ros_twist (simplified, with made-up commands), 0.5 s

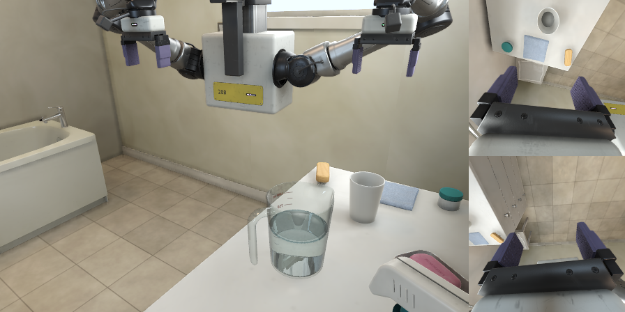R 517 -6 345, 0 0 -100, 0 -100 0, 94. L 375 522 333, 0 0 -100, 0 -100 0, 94. Camera 1159 624 461, -78 -47 -40, -50 86 -3

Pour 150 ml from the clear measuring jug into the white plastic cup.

right_twist: {linear: {x: -0.006, y: -0.024, z: 0.000}, angular: {x: 0.00, y: 0.00, z: -0.05}}
right_gripper: {position: 0.094}
left_twist: {linear: {x: 0.019, y: -0.023, z: 0.000}, angular: {x: 0.00, y: 0.00, z: -0.05}}
left_gripper: {position: 0.094}
